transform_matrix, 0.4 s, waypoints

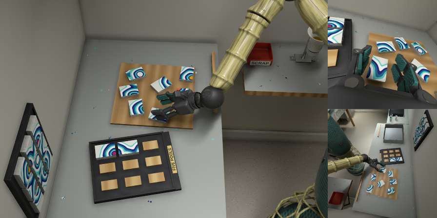R 816 10 75, 82 16 -54, 19 -98 0, 64. Base. Camera 375 908 1384, 26 -55 -80, -90 -44 1
matrix: 0.533 0.189 0.825 0.816 0.105 -0.982 0.157 0.010 0.840 0.003 -0.543 0.075; gripper: 0.064
base: 0.000 0.000 0.000

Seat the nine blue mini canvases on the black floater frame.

matrix: 0.534 0.188 0.824 0.814 0.105 -0.982 0.156 0.010 0.839 0.003 -0.544 0.043
